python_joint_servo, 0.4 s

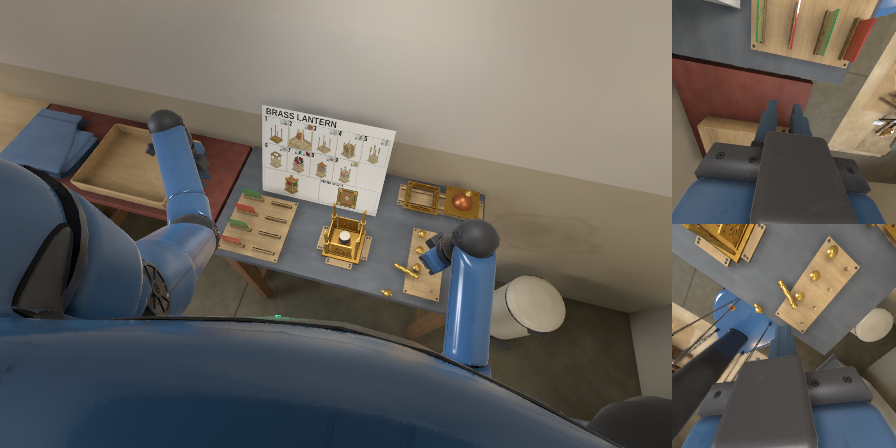R joints -9 -7 123 6 -107 -35, 397 -142 216, 12 13 -98, 72 -69 0, 0. L joints 38 30 67 0 -96 -128, 499 543 176, 0 0 -100, -100 0 0, 22. Torso joints 815. Base. Camera 91 17 940, 43 11 -89, 26 -97 0
right.servo_j([-0.153, -0.130, 2.140, 0.113, -1.867, -0.612])
right.gripper.move(0.000)
left.servo_j([0.661, 0.519, 1.162, -0.005, -1.680, -2.234])
left.gripper.move(0.022)
torso.move(0.815)
base.move(0.000, 0.000, 0.000)

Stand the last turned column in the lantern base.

right.servo_j([-0.079, -0.169, 1.988, 0.275, -1.589, -0.847])
right.gripper.move(0.034)
left.servo_j([0.660, 0.520, 1.160, -0.005, -1.679, -2.234])
